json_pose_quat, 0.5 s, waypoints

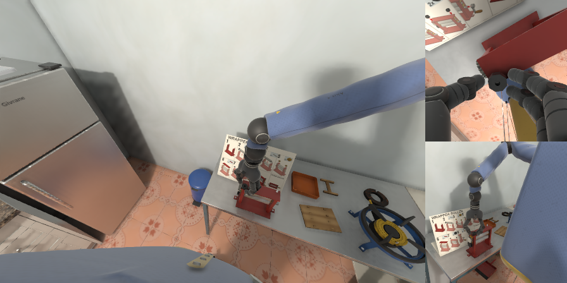R 531 18 210, -1 0 -100, -50 -87 1, 35, tips 0 -30 176, 15 28 178, -15 28 178. Camera 133 28 879, 66 28 -70, 38 -92 0
{"arm": {"position": [0.531, 0.018, 0.210], "rotation": [0.003, 0.966, -0.258, -0.003], "gripper": 0.035, "thumb": [0.000, -0.030, 0.176], "index": [0.015, 0.028, 0.178], "middle": [-0.015, 0.028, 0.178]}}

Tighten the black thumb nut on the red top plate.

{"arm": {"position": [0.528, 0.018, 0.209], "rotation": [-0.001, 0.976, 0.220, -0.004], "index": [0.015, 0.029, 0.178], "middle": [-0.015, 0.027, 0.178]}}
